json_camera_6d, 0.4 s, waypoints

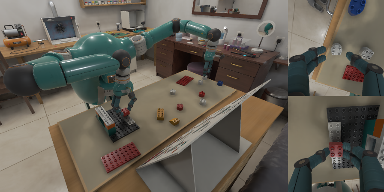R -87 63 671, -2 84 53, -81 30 -50, 25, tips 0 -21 145, 12 21 146, -12 21 147. L 414 -159 983, 4 81 58, -53 51 -68, 46, tips 0 32 145, 12 -31 146, -12 -31 146. Base. Camera 1334, -2 -83 -56
{"right": {"position": [-0.087, 0.063, 0.671], "rotation": [0.584, 0.442, -0.681, -0.812, 0.301, -0.500], "gripper": 0.025, "thumb": [0.000, -0.021, 0.145], "index": [0.012, 0.021, 0.146], "middle": [-0.012, 0.021, 0.147]}, "left": {"position": [0.414, -0.159, 0.983], "rotation": [0.844, 0.282, -0.456, -0.535, 0.507, -0.676], "gripper": 0.046, "thumb": [0.000, 0.032, 0.145], "index": [0.012, -0.031, 0.146], "middle": [-0.012, -0.031, 0.146]}, "base": [0.000, 0.000, 0.000]}

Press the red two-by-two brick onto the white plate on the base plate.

{"right": {"position": [-0.088, 0.067, 0.675], "rotation": [0.604, 0.416, -0.680, -0.797, 0.317, -0.514], "gripper": 0.011, "thumb": [0.000, 0.007, 0.132], "index": [0.012, 0.000, 0.138], "middle": [-0.012, -0.002, 0.138]}, "left": {"position": [0.414, -0.159, 0.983], "rotation": [0.848, 0.276, -0.452, -0.529, 0.500, -0.686], "gripper": 0.047, "thumb": [0.000, 0.032, 0.146], "index": [0.012, -0.031, 0.147], "middle": [-0.012, -0.032, 0.147]}, "base": [0.000, 0.000, 0.000]}
